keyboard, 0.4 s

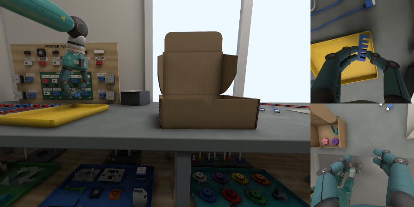R 365 -95 227, -18 92 34, 98 18 3, 53, tips 0 -36 146, 12 35 147, -12 34 146. L -326 20 483, -18 98 8, 44 0 90, 16, tips 0 17 145, 12 -16 146, -12 -18 146. Base. Head 2 8. Camera 897, 0 14 99, 100 0 0

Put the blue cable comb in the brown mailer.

L> d40 r37 s22 e3 x14
